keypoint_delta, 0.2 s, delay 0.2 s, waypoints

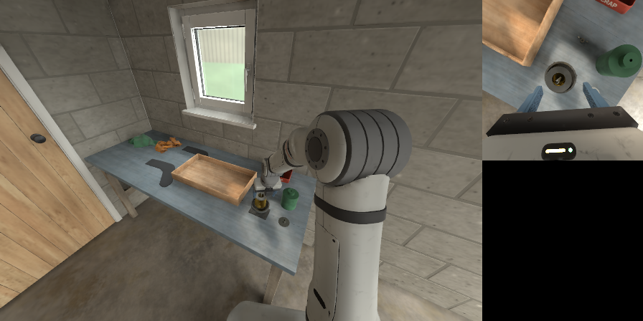R 109 573 533, -3 96 29, 99 0 11, 80. Base. Camera 727, 0 58 82, 100 0 0

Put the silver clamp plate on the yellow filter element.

R561511453549501511470501487 B501500500
